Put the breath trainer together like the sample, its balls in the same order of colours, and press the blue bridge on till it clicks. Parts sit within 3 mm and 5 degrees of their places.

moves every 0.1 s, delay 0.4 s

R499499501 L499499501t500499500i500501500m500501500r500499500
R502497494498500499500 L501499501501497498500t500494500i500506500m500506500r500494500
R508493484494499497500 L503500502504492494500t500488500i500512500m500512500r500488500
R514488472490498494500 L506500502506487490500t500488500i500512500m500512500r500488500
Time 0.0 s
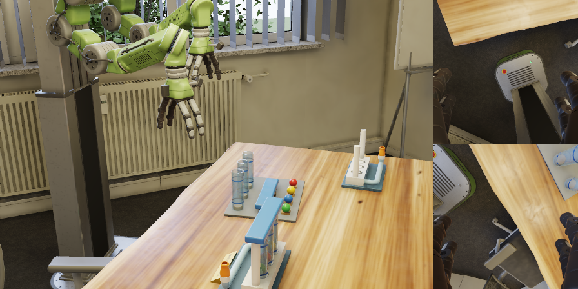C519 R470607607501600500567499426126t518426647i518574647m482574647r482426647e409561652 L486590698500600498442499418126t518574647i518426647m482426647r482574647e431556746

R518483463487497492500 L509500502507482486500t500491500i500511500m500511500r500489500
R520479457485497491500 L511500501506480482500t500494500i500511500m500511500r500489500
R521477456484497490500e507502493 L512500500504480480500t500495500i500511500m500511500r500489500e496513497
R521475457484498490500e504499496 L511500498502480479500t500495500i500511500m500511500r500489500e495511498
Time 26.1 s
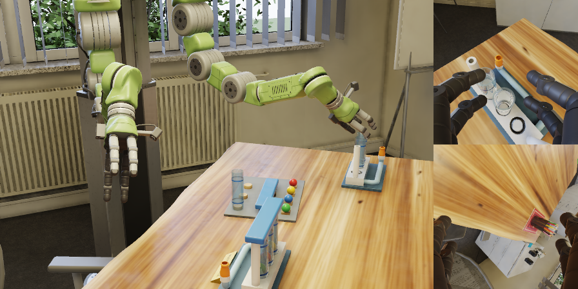C519 R446602496503570429529432433126t518426647i518574647m482574647r482426647e422593605 L609617632568567530541500409049t518532647i518468647m482468647r482532646e514592668

L459497461500516500500
L457496464500516500500
L455496467500517500500
L452496471499517500500
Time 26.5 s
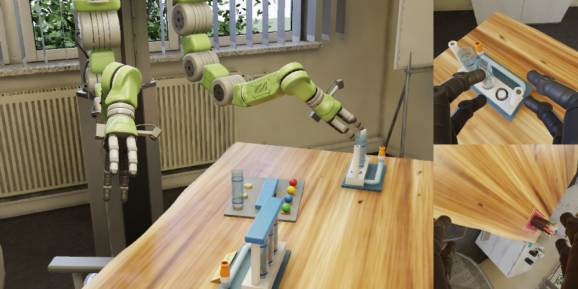C519 R445602496504571429529432433126t518426647i518574647m482574647r482426647e422593605 L594614615573566515520500402049t518532647i518468647m482468647r482532646e505594667

L449496474499516500500
L448496477500516500500
L447496480500515500500
L446497484500515500500
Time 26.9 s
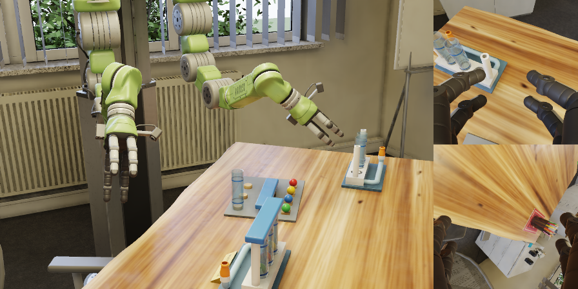C519 R445602496503571429529432433126t518426647i518574647m482574647r482426647e422593605 L575613599575566497496500400049t518532647i518468647m482468647r482532646e496597668

L445497487500515500500
L444496489500515500500
L444496490499515500500
L444497491499514500500
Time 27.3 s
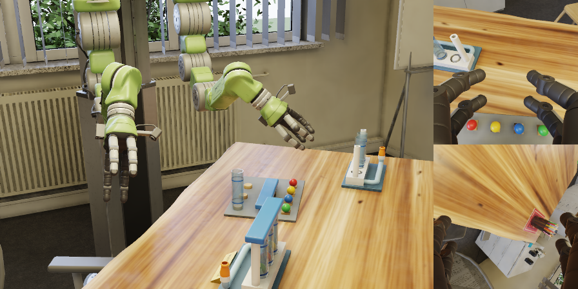C519 R445602496504571429529432433126t518426647i518574647m482574647r482426647e422593605 L556611590574565483477500403049t518532647i518468647m482468647r482532646e489599670

L445497491500514500500
L449501492500513500500
L458511493500511500500
L471520496500508500500
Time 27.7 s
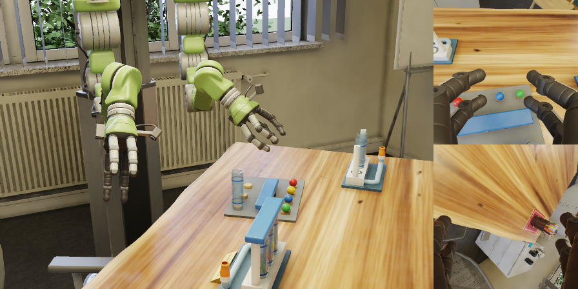C519 R445602496504571429529432433126t518426647i518574647m482574647r482426647e422593605 L530610584568565465455500411049t518532647i518468647m482468647r482532646e480602677

L485522498
L495519500
hold
hold
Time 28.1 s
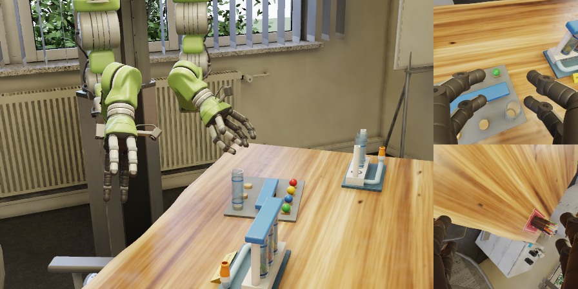C519 R445602496504571429529432433126t518426647i518574647m482574647r482426647e422593605 L510613581561565455440500420049t518532647i518468647m482468647r482532646e476604680

L500499502
hold
L501502500t500499500i500501500m500501500r500499500
L504508498
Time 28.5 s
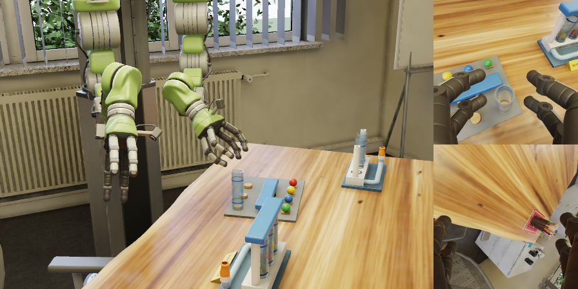C519 R445602496504571429529432433126t518426647i518574647m482574647r482426647e422593605 L508619580560565453439500421049t518532647i518468647m482468647r482532646e476605682

L507515496
L507517496
L506516497
L504513498
L503510499
